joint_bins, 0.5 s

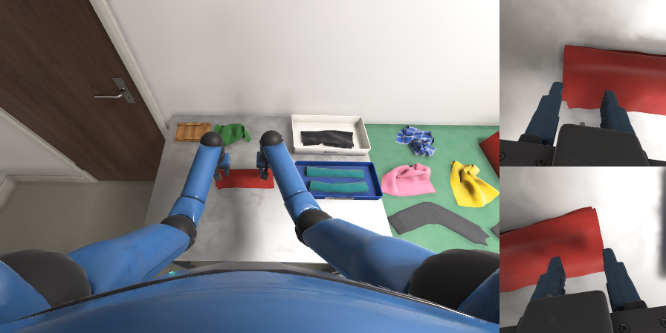R joints -17 22 67 -1 -88 21, 550 -77 62, 2 -1 -100, -6 -100 1, 45. L joints -11 19 72 0 -89 8, 547 124 62, 3 -1 -100, -5 -100 1, 45. Torso joints 837. Base. Head 0 60. Camera 97 0 896, 50 0 -87, 0 -100 0

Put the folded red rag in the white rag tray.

129 133 120 131 128 117 122 126 133 119 125 127 141 122 128 128 128 128 128 128
